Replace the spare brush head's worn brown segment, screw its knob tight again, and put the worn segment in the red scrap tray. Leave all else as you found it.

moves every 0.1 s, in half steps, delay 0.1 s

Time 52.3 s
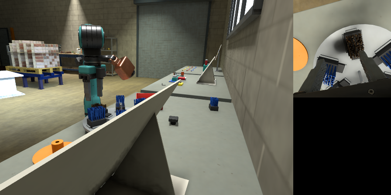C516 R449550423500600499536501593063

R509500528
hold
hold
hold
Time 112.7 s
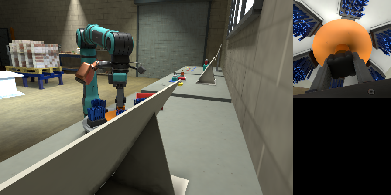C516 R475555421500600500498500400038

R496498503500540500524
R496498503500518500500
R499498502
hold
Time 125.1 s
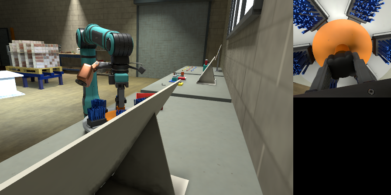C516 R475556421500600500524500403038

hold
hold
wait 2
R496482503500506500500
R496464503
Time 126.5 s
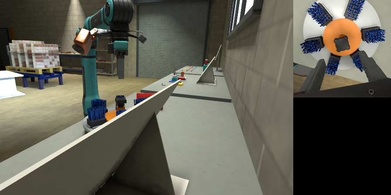C516 R475526421500600500522500402064

hold
R497496501
hold
hold
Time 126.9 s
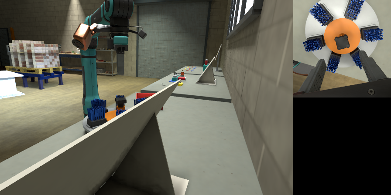C516 R475523421500600500522500402064

R498498504
hold
hold
hold
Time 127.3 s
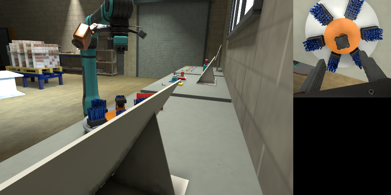C516 R475523421500600500522500402064

hold
hold
hold
hold
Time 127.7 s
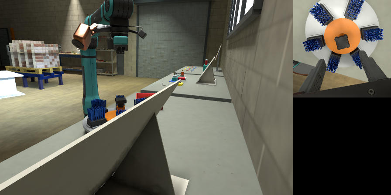C516 R475524421500600500522500402064

done
